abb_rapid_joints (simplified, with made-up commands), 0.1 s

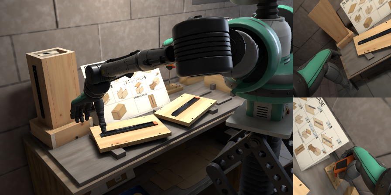R joints 87 70 -85 97 76 -51 15, 563 -333 1058, 6 -3 -100, 97 26 5, 36, tips 4 18 123, 22 67 125, 5 71 126, -12 75 122, -28 82 110. L joints 35 111 -47 122 98 -34 2, 395 398 1040, -1 -1 -100, -97 26 1, 96, tips 15 12 123, 21 -106 124, 4 -106 125, -13 -107 122, -28 -104 102. Torso joints 339. Base. Camera -207 944 1454, 54 -75 -38, -82 -58 -3
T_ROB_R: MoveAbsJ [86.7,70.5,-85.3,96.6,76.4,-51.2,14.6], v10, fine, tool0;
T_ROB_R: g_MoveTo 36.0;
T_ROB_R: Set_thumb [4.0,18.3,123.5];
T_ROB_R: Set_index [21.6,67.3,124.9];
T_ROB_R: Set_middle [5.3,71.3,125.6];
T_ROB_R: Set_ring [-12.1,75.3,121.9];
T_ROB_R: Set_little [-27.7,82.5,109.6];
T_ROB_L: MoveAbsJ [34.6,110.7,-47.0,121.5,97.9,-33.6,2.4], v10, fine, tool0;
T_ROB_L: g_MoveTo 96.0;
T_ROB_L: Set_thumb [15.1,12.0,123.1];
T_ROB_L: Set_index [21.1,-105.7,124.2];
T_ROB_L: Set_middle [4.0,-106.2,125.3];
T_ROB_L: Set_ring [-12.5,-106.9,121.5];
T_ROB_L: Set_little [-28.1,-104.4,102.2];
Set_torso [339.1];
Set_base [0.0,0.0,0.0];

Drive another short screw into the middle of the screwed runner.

T_ROB_R: MoveAbsJ [87.1,68.7,-87.4,89.8,79.8,-48.5,8.5], v300, fine, tool0;
T_ROB_R: g_MoveTo 21.2;
T_ROB_R: Set_thumb [6.3,40.7,118.8];
T_ROB_R: Set_index [21.0,58.2,122.7];
T_ROB_R: Set_middle [5.3,64.3,123.6];
T_ROB_R: Set_ring [-12.5,72.9,121.2];
T_ROB_R: Set_little [-27.6,82.4,109.6];
T_ROB_L: MoveAbsJ [34.6,110.8,-47.2,121.5,98.0,-33.5,2.2], v10, fine, tool0;
